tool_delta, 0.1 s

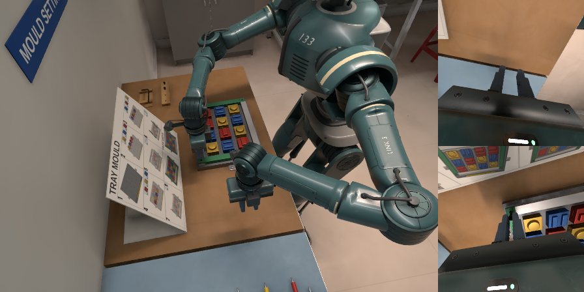R -110 758 617, 0 100 0, -16 0 99, 8. L 40 714 388, 0 100 0, 99 0 16, 26. Base. Camera 832, -5 76 65, 100 6 0

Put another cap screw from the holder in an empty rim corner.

R500500504500500500492 L500500500 B500500500
